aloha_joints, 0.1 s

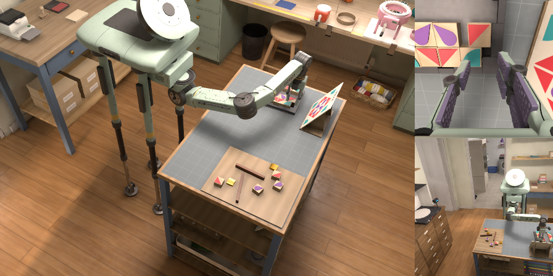R joints 9 105 -79 81 -77 102 -20, 694 313 76, 0 0 -100, 99 10 0, 40. Torso joints 579. Base. Camera 1055 -1203 1455, -32 57 -75, 86 51 2
[0.151, 1.831, -1.386, 1.421, -1.337, 1.785, -0.355, 0.33, 0.579, 0.000, 0.000, 0.000]

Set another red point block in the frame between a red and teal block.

[0.279, 1.826, -1.362, 1.485, -1.329, 1.795, -0.414, 0.36, 0.579, 0.000, 0.000, 0.000]
